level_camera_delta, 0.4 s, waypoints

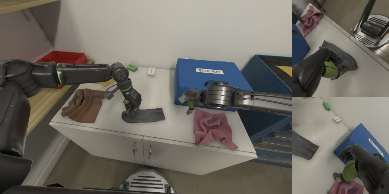R 202 449 328, 0 100 1, -6 -1 100, 54, tips 15 12 124, 21 81 125, 4 82 125, -13 82 122, -28 84 110. L -93 487 344, -36 92 13, -86 -38 33, 2, tips 16 -41 123, 22 -59 126, 3 -58 124, -13 -54 121, -28 -55 109. Base. Head 3 49. Camera 573, 0 75 66, 100 0 0

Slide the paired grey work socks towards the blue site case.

R500500500500500500501t500500500i500500500m500500500r500500500l500500500 L526498493505481518498t503471484i498520492m501509496r500501500l500501500 E500500
